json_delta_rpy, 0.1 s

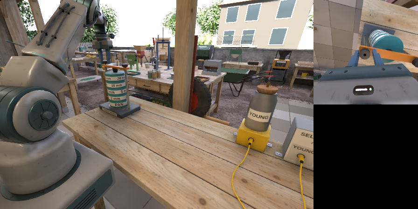R 600 346 297, 0 0 -100, 15 -99 0, 40. Base. Camera -32 -388 408, 79 46 -40, 50 -86 -1

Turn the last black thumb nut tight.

{}
